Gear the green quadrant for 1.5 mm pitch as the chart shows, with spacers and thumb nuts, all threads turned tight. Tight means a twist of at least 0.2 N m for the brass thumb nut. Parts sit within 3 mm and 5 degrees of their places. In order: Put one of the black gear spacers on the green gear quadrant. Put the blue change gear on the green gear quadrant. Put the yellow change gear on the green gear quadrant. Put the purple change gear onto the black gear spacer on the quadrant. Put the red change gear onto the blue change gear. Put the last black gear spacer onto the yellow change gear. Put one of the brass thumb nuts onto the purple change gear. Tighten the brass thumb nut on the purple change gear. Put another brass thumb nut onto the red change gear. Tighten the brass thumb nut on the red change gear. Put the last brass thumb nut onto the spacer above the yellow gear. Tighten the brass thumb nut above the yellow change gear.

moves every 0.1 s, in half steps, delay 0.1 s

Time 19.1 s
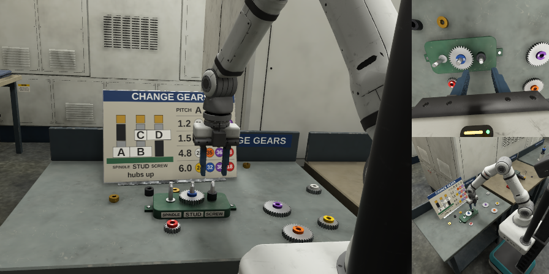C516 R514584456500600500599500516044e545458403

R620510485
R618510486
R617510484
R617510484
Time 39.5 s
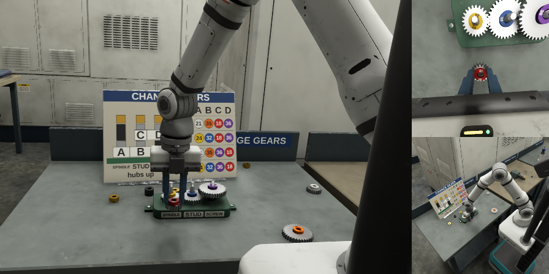C516 R488591434500600500599500517025e531459395

R533464583499482498500
R534488591500480500500
R532502588500482500500
R524516564500486500500
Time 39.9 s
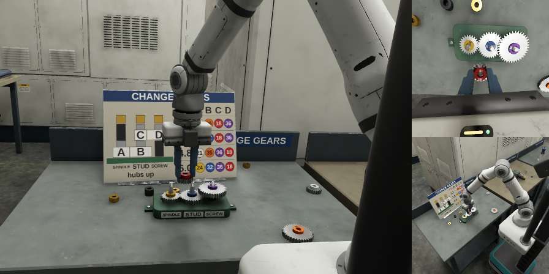C516 R494582449500600500596500528025e537458399

R515522538
R506518515503496500500
hold
hold
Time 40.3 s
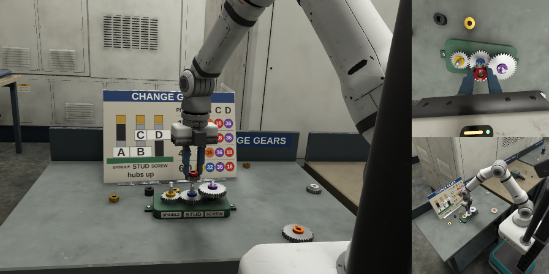C516 R497585458500600500594500535025e538462405

hold
hold
R500510500
R500522500
R500528500
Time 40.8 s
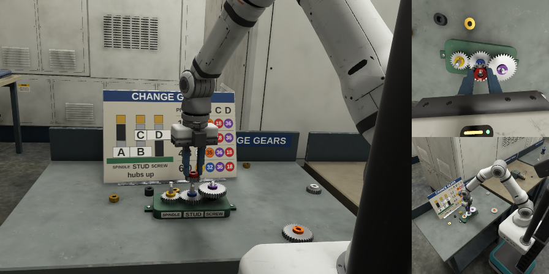C516 R497586458500600500594500535025e537462405

R500524500
R500520497
R500518497
hold
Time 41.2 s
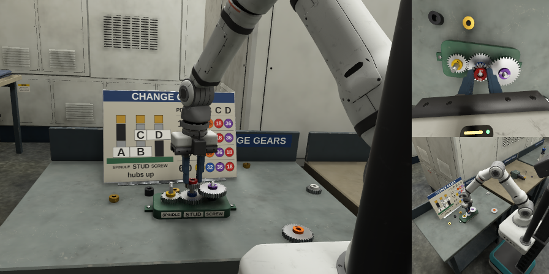C516 R497591458500600500594500535025e536465407

hold
R500498500
hold
hold
R500506500
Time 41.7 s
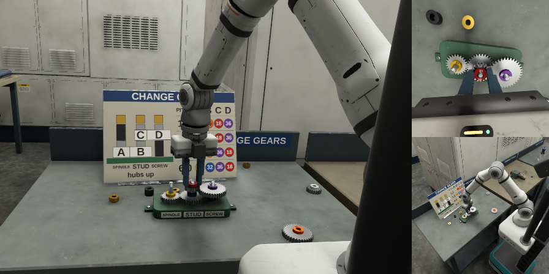C516 R497593458500600500594500535025e535465408

R500514500500500500519
hold
hold
hold
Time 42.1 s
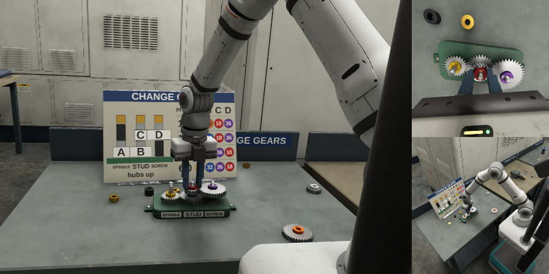C516 R497595458500600500594500535030e534466409

hold
hold
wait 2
R500482500
R496464501
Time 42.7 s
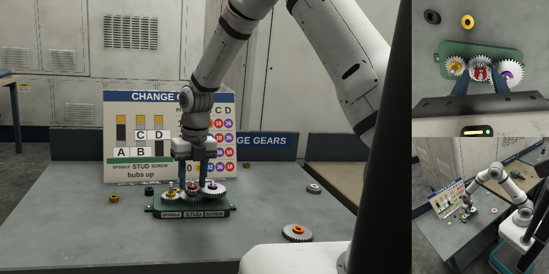C516 R497594458500600500594500535044e534466409

R477448512
R454450526500498500500
R432476542
R418504550
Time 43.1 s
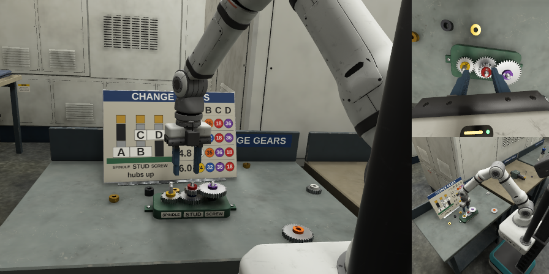C516 R491585462500600500593500536044e535464407

R413522553500498500500
R412528552500496500500
R421540548
R431550540
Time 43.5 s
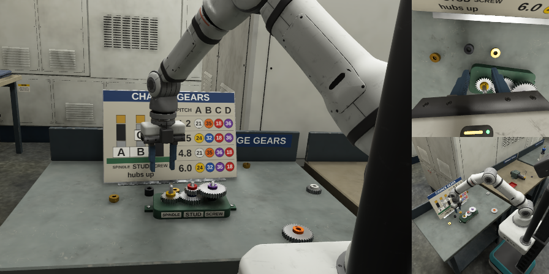C516 R474589472501600500593500537044e525476413

R457552526
R479544512
R495524504
hold
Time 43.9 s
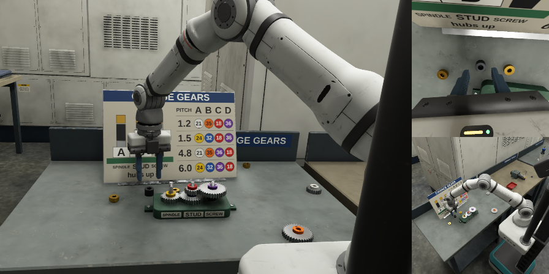C516 R466599477501600500593500537044e518489419

hold
hold
hold
R502516499
R503530498500498500492
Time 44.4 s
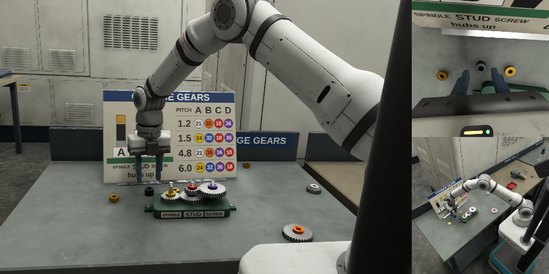C516 R466599477500600500593500537044e518489419

R503540498
R502534499500500500500
R502522499
hold
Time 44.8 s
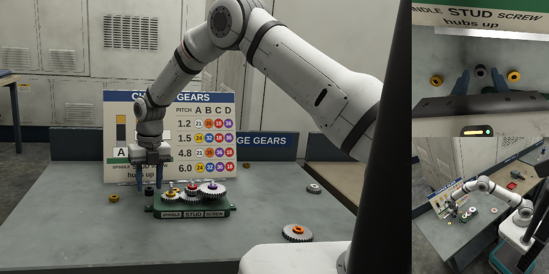C516 R467606477500600500593500538044e516493421

hold
R500498500500500500481
hold
hold
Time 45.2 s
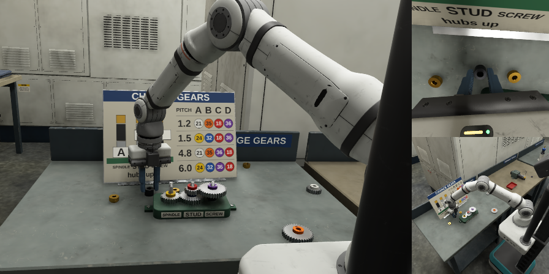C516 R467607477500600500593500538026e516493421

R500500500
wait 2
R500476500
R500448497
R505414494
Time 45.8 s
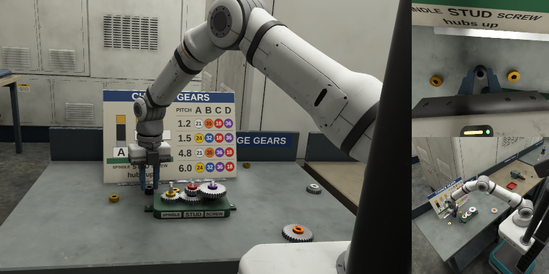C516 R467604477500600500593500538025e516492421

R513396483
R529400464
R548420440
R564456421
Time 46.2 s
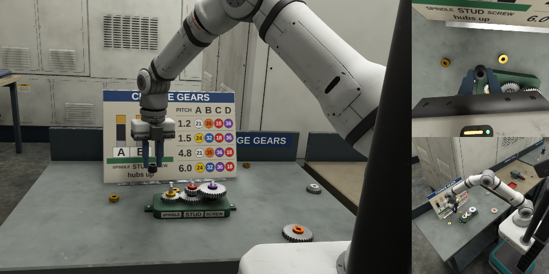C516 R471586472500600500593500538025e522480414

R571486417
R557512432
R536522457
R516520481
